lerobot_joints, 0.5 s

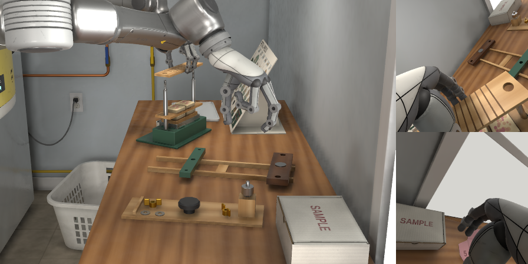R joints 91 69 -86 111 63 -81 97, 702 -296 302, 0 0 -100, 86 -51 0, 66, tips 12 10 134, 26 92 136, 7 92 135, -11 44 71. L joints 9 97 -9 112 102 -50 -9, 545 507 243, 1 0 -100, -87 50 -1, 53, tips 13 -16 134, 26 -85 136, 7 -85 135, -11 -47 60. Torso joints 731. Base. Camera 603 -1417 639, 0 95 -31, 100 0 0
{"right_j1.pos": 90.6, "right_j2.pos": 68.6, "right_j3.pos": -86.4, "right_j4.pos": 111.0, "right_j5.pos": 62.8, "right_j6.pos": -80.8, "right_j7.pos": 96.6, "right_grip.pos": 64, "right_thumb_x.pos": 11.9, "right_thumb_y.pos": 9.7, "right_thumb_z.pos": 134.0, "right_index_x.pos": 25.6, "right_index_y.pos": 91.8, "right_index_z.pos": 135.7, "right_middle_x.pos": 6.9, "right_middle_y.pos": 92.2, "right_middle_z.pos": 135.1, "right_ring_x.pos": -10.8, "right_ring_y.pos": 43.6, "right_ring_z.pos": 71.4, "left_j1.pos": 8.5, "left_j2.pos": 97.4, "left_j3.pos": -8.6, "left_j4.pos": 112.3, "left_j5.pos": 101.8, "left_j6.pos": -49.6, "left_j7.pos": -8.5, "left_grip.pos": 51, "left_thumb_x.pos": 12.9, "left_thumb_y.pos": -15.8, "left_thumb_z.pos": 134.2, "left_index_x.pos": 26.1, "left_index_y.pos": -84.6, "left_index_z.pos": 135.6, "left_middle_x.pos": 6.8, "left_middle_y.pos": -84.8, "left_middle_z.pos": 135.4, "left_ring_x.pos": -10.9, "left_ring_y.pos": -46.5, "left_ring_z.pos": 60.0, "t1.pos": 730.8, "forward.pos": 0.0, "left.pos": 0.0, "turn_left.pos": 0.0}

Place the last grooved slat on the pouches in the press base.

{"right_j1.pos": 90.6, "right_j2.pos": 68.6, "right_j3.pos": -86.5, "right_j4.pos": 111.0, "right_j5.pos": 62.8, "right_j6.pos": -80.8, "right_j7.pos": 96.6, "right_grip.pos": 64, "right_thumb_x.pos": 11.8, "right_thumb_y.pos": 10.0, "right_thumb_z.pos": 133.9, "right_index_x.pos": 25.6, "right_index_y.pos": 91.8, "right_index_z.pos": 135.7, "right_middle_x.pos": 6.9, "right_middle_y.pos": 92.3, "right_middle_z.pos": 135.1, "right_ring_x.pos": -10.8, "right_ring_y.pos": 43.9, "right_ring_z.pos": 71.0, "left_j1.pos": 8.5, "left_j2.pos": 96.9, "left_j3.pos": -9.1, "left_j4.pos": 112.2, "left_j5.pos": 101.2, "left_j6.pos": -49.5, "left_j7.pos": -8.5, "left_grip.pos": 36, "left_thumb_x.pos": 11.8, "left_thumb_y.pos": -37.1, "left_thumb_z.pos": 130.2, "left_index_x.pos": 24.9, "left_index_y.pos": -74.0, "left_index_z.pos": 134.3, "left_middle_x.pos": 6.5, "left_middle_y.pos": -74.5, "left_middle_z.pos": 133.2, "left_ring_x.pos": -10.9, "left_ring_y.pos": -46.4, "left_ring_z.pos": 60.2, "t1.pos": 730.9, "forward.pos": 0.0, "left.pos": -0.1, "turn_left.pos": 0.0}
